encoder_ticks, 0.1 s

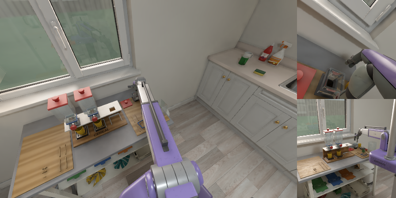R joints 22 85 170 6 -43 -6, 780 -267 147, 10 1 -99, 94 -33 10, 75, tips 15 2 122, 23 92 122, 6 93 123, -8 31 78, -18 32 70. Torso joints 692. Base. Camera 23 123 874, 58 -41 -71, -58 -82 0
2303,3015,170,2121,1561,1985,75,15,2,122,23,92,122,6,93,123,-8,31,78,-18,32,70,692,0,0,2048

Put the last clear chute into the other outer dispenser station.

2310,3017,196,2197,1487,1806,76,15,2,122,23,92,122,6,93,122,-8,31,78,-18,33,70,691,0,0,2048
